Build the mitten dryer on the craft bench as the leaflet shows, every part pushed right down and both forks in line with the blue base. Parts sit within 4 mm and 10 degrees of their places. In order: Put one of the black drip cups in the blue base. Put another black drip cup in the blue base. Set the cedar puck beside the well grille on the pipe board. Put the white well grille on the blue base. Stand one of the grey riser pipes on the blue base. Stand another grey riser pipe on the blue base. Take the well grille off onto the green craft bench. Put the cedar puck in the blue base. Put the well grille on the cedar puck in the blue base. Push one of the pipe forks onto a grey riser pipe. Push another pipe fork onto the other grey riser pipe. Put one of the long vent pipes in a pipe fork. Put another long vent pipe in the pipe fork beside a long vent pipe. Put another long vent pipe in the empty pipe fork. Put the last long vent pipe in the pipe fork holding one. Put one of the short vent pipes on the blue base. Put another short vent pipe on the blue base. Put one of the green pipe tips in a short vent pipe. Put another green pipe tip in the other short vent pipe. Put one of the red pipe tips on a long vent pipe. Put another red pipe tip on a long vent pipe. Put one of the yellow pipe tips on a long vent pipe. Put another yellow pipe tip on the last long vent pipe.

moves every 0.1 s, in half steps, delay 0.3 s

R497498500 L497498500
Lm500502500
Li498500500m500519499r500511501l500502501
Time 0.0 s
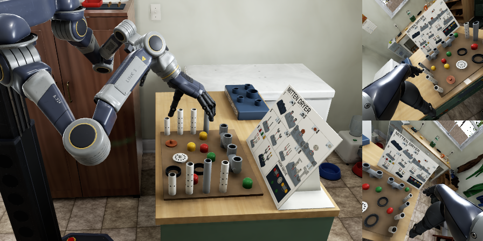C529 R510611464500600500600500497096t515488623i521606624m504606625r487607622l472604602e448601408 L478625556500600500400500503096t515512623i521394624m504394625r487393622l472396602e414619608

Li496500500m500544485r500542494l502524507
Li495500500m501555462r502563467l506554496
Lm502541456r503551448l507561468
Li498500500m502517469r502523457l505538455
Lm501504488l501511465
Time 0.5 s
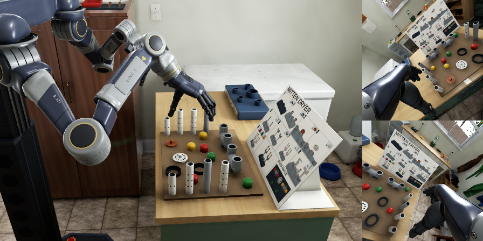C529 R510611464500600500600500497096t515488623i521606624m504606625r487607622l472604602e448601408 L478625556500600500400500503086t515512623i518395624m504428617r487423620l473411608e414619608

L499500499m500501494l500500486
Lm500500496r500500498l500498495
Lr500500498l500499497 B500503497
Lr500500498 B500511489
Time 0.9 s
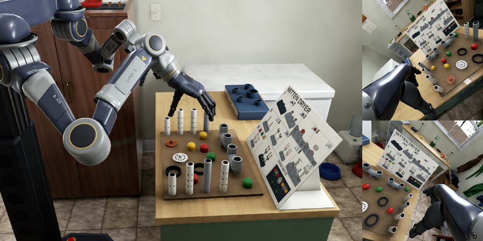C529 R510611464500600500600500497096t515488623i521606624m504606625r487607622l472604602e448601408 L478625556500600500400500503072t515512623i515395624m506457578r490461570l478462563e414619608

Lm500500499r500500498l501500499 B501522478
Ll501500499 B502532467
B503541458
Lr500499499 B504548450
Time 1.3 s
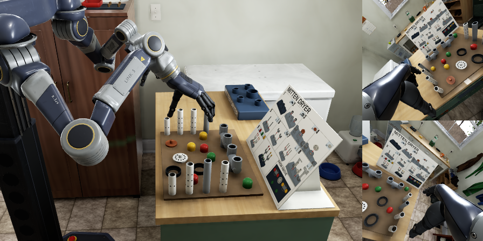C529 R509612463500600500600500495096t515488623i521606624m504606625r487607622l472604602e447601409 L479625555500600500400500506072t515512623i515394624m506456575r490461568l478461560e415619610

B505554444
Lr500499499 B505558440
B505560438
B505560438
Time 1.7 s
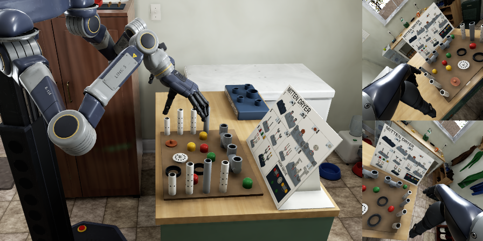C529 R504611466500600500598500479096t515488623i521606624m504606625r487607622l472604602e433601422 L489625562500600500402500521072t515512623i515394624m506456574r490460567l479461560e436619625

B505557441
B505553445
B504547451
B503540459
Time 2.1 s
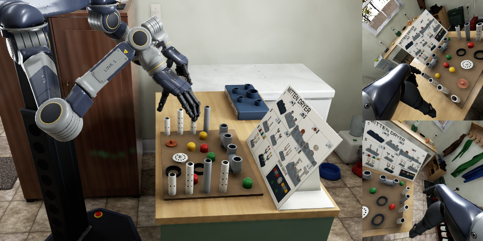C529 R500611468500600500593500463096t515488623i521606624m504606625r487607622l472604602e424601434 L501625565500600500407500537072t515512623i515394624m506456574r490460566l479461560e456619635

R494500494 B502531468
B501520478
B500509490
hold
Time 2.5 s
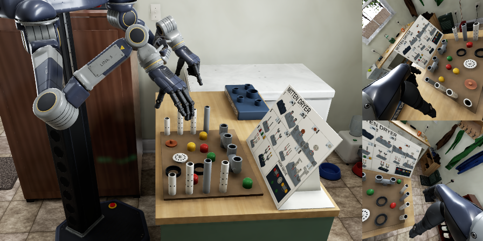C529 R497611471500600500586500449096t515488623i521606624m504606625r487607622l472604602e414601451 L512625567500600500414500551072t515512623i515394624m506456574r490460566l479461560e481619643

hold
hold
hold
hold
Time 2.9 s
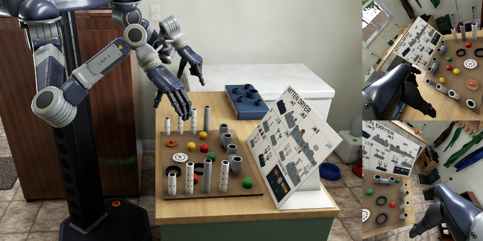C529 R495611471500600500585500448096t515488623i521606624m504606625r487607622l472604602e413601453 L513625566500600500415500552072t515512623i515394624m506456574r490460566l479461560e484619644

hold
hold
hold
hold
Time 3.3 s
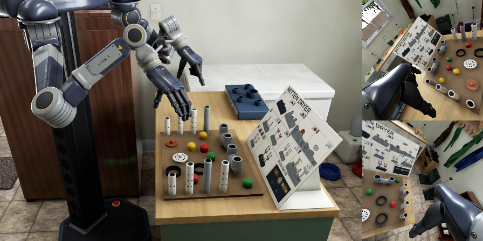C529 R496611471500600500585500448096t515488623i521606624m504606625r487607622l472604602e414601453 L513625567500600500415500552072t515512623i515394624m506456574r490460566l479461560e483619644

R497506500e500506500 L497506500e501506499
R499520501e500522500 L499520501e501522499
R499536501e501536501 L499536501e501536499
R499542501e501542501 L499542501e500542500
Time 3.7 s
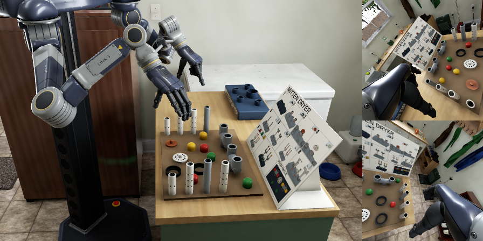C529 R495612471500600500585500448096t515488623i521606624m504606625r487607622l472604602e414601453 L513625566500600500415500552072t515512623i515394624m506456574r490460566l479461560e483619644

R497538500e500540500 L499538501e503540500
R497526500e503530500 L497528500e506530500
R497510500
hold
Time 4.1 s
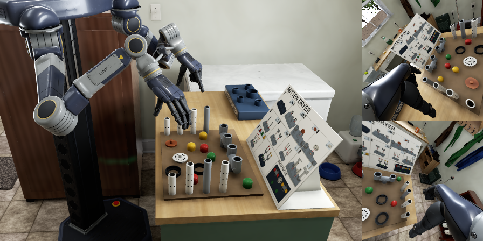C529 R495621471500600500585500448096t515488623i521606624m504606625r487607622l472604602e414610453 L513635566500600500415500552072t515512623i515394624m506456574r490460566l479461560e483629644

hold
hold
hold
R481492488 L501510479500498500500t500495501i500504501
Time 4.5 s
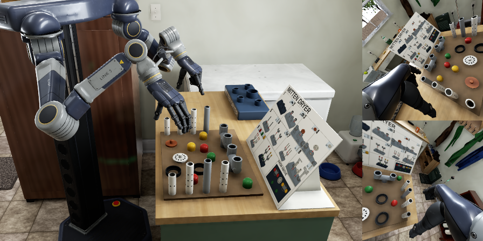C529 R495622471500600500585500448096t515488623i521606624m504606625r487607622l472604602e414612453 L513636566500600500415500552072t515512623i515394624m506456574r490460566l479461560e484630644

R465480472 L503522456500496500500t500488501i500511501
R448470456 L506532433500492500500t500488501i500512501
R437464445 L507538418500490500500t500494500i500506500
R429462441e442490480 L507542409499488499500t500495500i500505500
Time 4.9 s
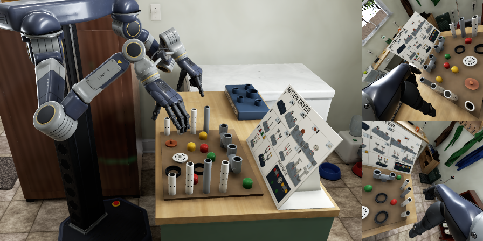C529 R492620468500600500585500448096t515488623i521606624m504606625r487607622l472604602e411612452 L514638562500600500414500551064t515507624i515400625m506456574r490460566l479461560e486631640

R429460441e440486481 L507544409500486497500t500489501i500511501m500500499r500500499l500500499
R429458441e442484486 L508544411500484497500t500497500i500503500m500500501l500501500
R429458441e429470482 L509542409499484499500m500500501
R429460444e425466483 L509544409499484499500l500500501
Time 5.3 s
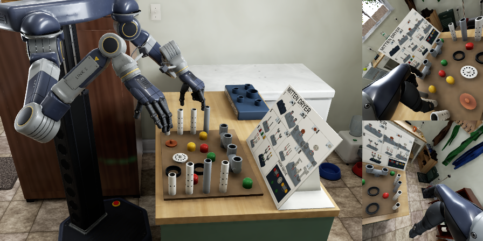C529 R478612456500600500585500448096t515488623i521606624m504606625r487607622l472604602e398610448 L516648543500600501410499543048t515496625i516411625m506456574r490460566l479461559e494632624

R429460444e423460488 L511544411499482499500
R434460445e433466494 L511542411499484499500
R438464449e448478500 L511542411497484500500
R452472460e458478501 L511540413497486500500r500500501
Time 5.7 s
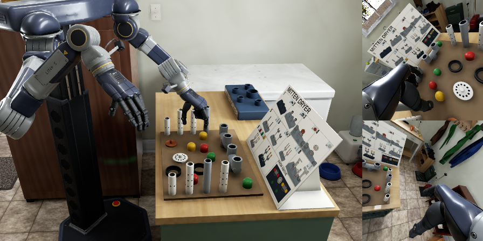C529 R464604444500600500585500448096t515488623i521606624m504606625r487607622l472604602e386606446 L517657525500600501406500533048t515496624i515410625m506456575r490460566l479461560e498632610

R468480475e463476501 L510538421499488499500
R484488490e477482500 L509530436499492499500
R494496500 L506522456497494500500
L505512472
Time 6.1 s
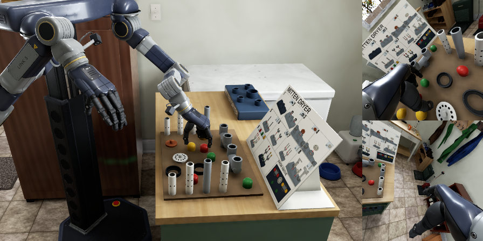C529 R452598433500600500585500448096t515488623i521606624m504606625r487607622l472604602e373600445 L519666505500600501403499522048t515497624i515410625m506456575r490460566l478461560e499629591

L504508484
L501504490
L500502494
hold
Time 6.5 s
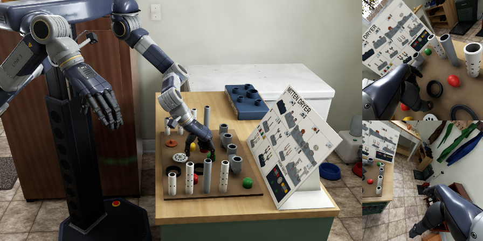C529 R451597433500600500585500448096t515488623i521606624m504606625r487607622l472604602e370597445 L521671495500600500402500519048t515497624i515410625m506456575r490460566l478461560e497626580

L501500501500498500500
hold
L500498503
hold
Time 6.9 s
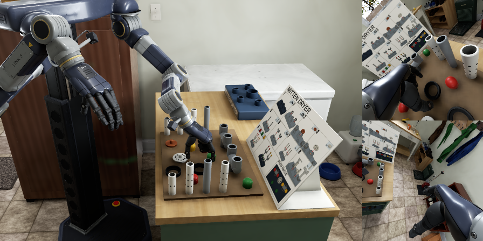C529 R451597433500600500585500448096t515488623i521606624m504606625r487607622l472604602e370597445 L521672494500600500402500518048t515497624i515410625m506456575r490460566l478461560e497625578

hold
hold
hold
R499498504 L499498504
R499496507 L499498507
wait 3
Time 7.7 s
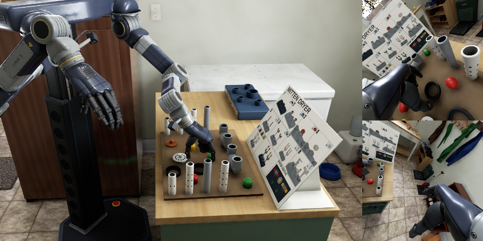C529 R451597433500600500585500448096t515488623i521606624m504606625r487607622l472604602e370597445 L521671494500600500402500518048t515497624i515410625m506456575r490460566l478461560e497625578

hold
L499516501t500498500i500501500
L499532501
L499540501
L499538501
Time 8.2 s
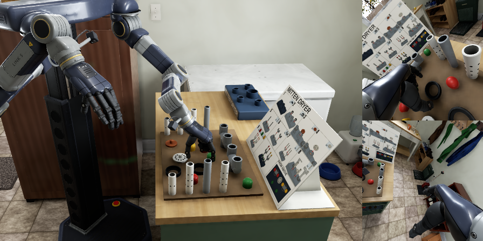C529 R451597433500600500585500448096t515488623i521606624m504606625r487607622l472604602e370597445 L521672494500600500402500518048t515496624i515410625m506456575r490460566l478461560e496626578

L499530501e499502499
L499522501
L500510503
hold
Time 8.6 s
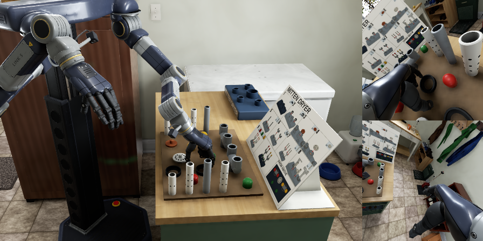C529 R451597433500600500585500448096t515488623i521606624m504606625r487607622l472604602e370597445 L521680494500600500402499518046t515495624i516411625m506456575r490460566l478461560e495628578

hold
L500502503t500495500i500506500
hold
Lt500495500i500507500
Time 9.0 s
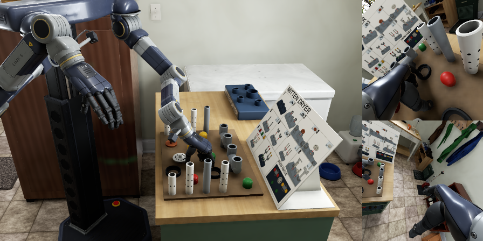C529 R451597433500600500585500448096t515488623i521606624m504606625r487607622l472604602e371597445 L521682494500600500402500518046t515495624i515411625m506456575r490460566l478461560e495628578

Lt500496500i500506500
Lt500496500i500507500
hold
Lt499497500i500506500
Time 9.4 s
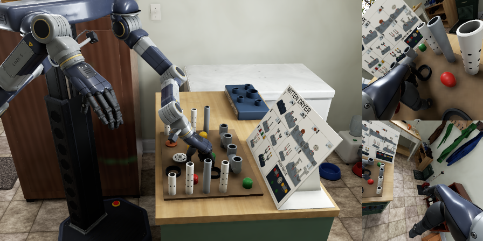C529 R451597433500600500585500448096t515488623i521606624m504606625r487607622l472604602e371597445 L521682494500600500402500518039t515489624i515415625m506456575r490460566l478461560e495628578

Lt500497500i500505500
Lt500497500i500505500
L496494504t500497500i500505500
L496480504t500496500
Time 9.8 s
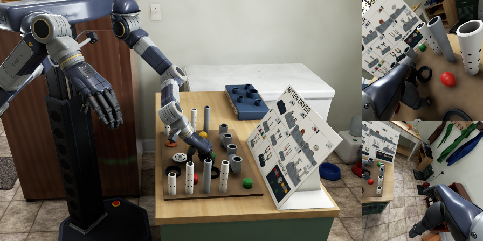C529 R451597433500600500585500448096t515488623i521606624m504606625r487607622l472604602e371597445 L521682494500600500402500518033t515486624i515419625m506456575r490460566l478461560e495628578

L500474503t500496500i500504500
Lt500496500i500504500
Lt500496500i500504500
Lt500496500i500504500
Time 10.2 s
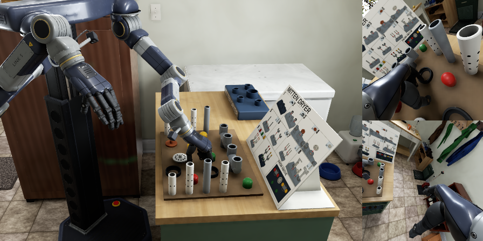C529 R451597433500600500585500448096t515488623i521606624m504606625r487607622l472604602e371597445 L521679494500600500402500518026t515481624i515425625m506456575r490460566l478461560e495627578

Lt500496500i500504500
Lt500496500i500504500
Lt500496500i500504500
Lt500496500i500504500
